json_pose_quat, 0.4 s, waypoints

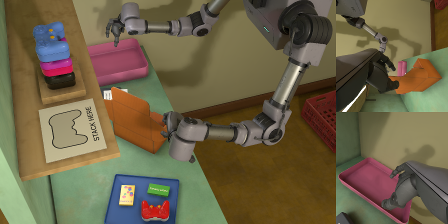R 537 -499 268, 25 5 -97, 14 -99 -1, 45, tips 15 5 125, 24 87 126, 5 43 74, -11 40 66, -27 37 60. L 479 143 304, 36 -65 -67, 70 66 -27, 17, tips 15 -24 124, 22 -68 126, 5 -43 74, -11 -40 66, -27 -37 60. Base. Camera 782 1052 1382, -22 -66 -72, -95 32 1
{"right": {"position": [0.537, -0.499, 0.268], "rotation": [0.017, -0.989, -0.070, -0.127], "gripper": 0.045, "thumb": [0.015, 0.005, 0.125], "index": [0.024, 0.087, 0.126], "middle": [0.005, 0.043, 0.074], "ring": [-0.011, 0.040, 0.066], "little": [-0.027, 0.037, 0.060]}, "left": {"position": [0.479, 0.143, 0.304], "rotation": [0.305, 0.314, 0.859, -0.266], "gripper": 0.017, "thumb": [0.015, -0.024, 0.124], "index": [0.022, -0.068, 0.126], "middle": [0.005, -0.043, 0.074], "ring": [-0.011, -0.040, 0.066], "little": [-0.027, -0.037, 0.060]}, "base": [0.000, 0.000, 0.000]}

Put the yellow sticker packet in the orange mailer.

{"right": {"position": [0.537, -0.500, 0.268], "rotation": [0.017, -0.989, -0.065, -0.131], "middle": [0.005, 0.043, 0.075], "little": [-0.027, 0.038, 0.060]}, "left": {"rotation": [0.304, 0.313, 0.859, -0.266], "gripper": 0.016, "middle": [0.005, -0.043, 0.075], "ring": [-0.011, -0.041, 0.066], "little": [-0.027, -0.038, 0.060]}, "base": [-0.001, 0.000, 0.055]}
